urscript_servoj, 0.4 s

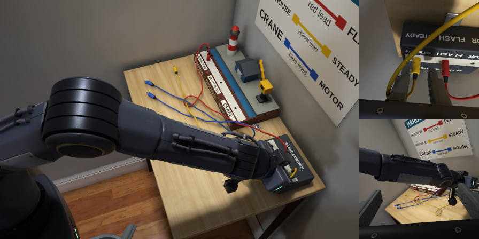R joints 13 -11 0 144 97 54 56, 367 -108 1135, 66 75 -7, 69 -64 -34, 110. L joints -36 67 -33 74 -28 9 48, 708 26 881, 70 -2 -71, 3 100 0, 25. Torso joints 501. Camera 363 -184 1545, 18 55 -81, 94 -34 -2
servoj([0.2236, -0.2001, 0.0076, 2.5191, 1.6952, 0.9503, 0.9818]) # right
rq_move(0) # right
servoj([-0.6355, 1.1751, -0.5813, 1.2973, -0.4806, 0.1486, 0.8422]) # left
rq_move(196) # left
set_torso([0.501])

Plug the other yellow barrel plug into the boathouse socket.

servoj([0.2233, -0.1988, 0.0082, 2.5186, 1.6963, 0.9491, 0.9811]) # right
servoj([-0.6987, 0.9433, -0.6531, 1.5350, -0.6312, 0.2385, 0.6384]) # left
